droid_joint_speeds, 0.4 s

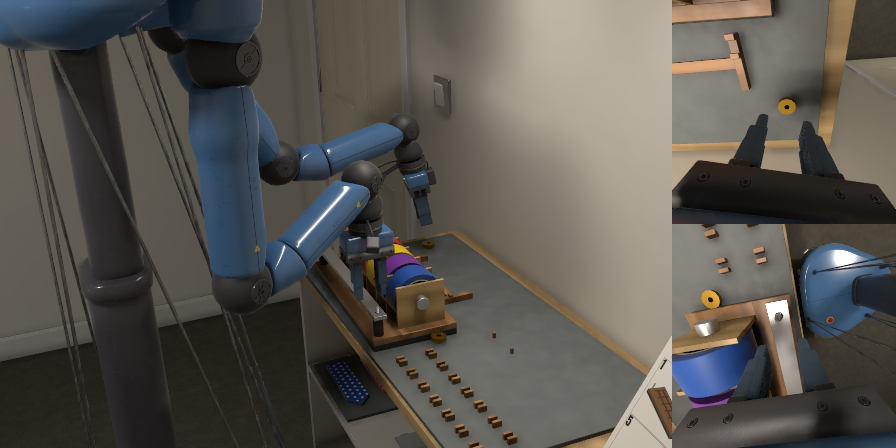R joints -29 -8 121 0 -111 -60, 340 -75 113, 2 1 -100, -100 3 -2, 35. L joints 7 24 76 4 -90 -22, 616 267 96, 18 -5 -98, 26 96 0, 40. Torso joints 801. Base. Camera -152 -1403 814, 29 88 -37, 94 -33 -7

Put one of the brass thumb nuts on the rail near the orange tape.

[0.00, 0.00, 0.00, 0.00, 0.00, 0.00, 0.62, 0.00, 0.06, -0.35, 0.00, 0.29, 0.07, 0.57, 0.000, 0.000, 0.000, 0.000]
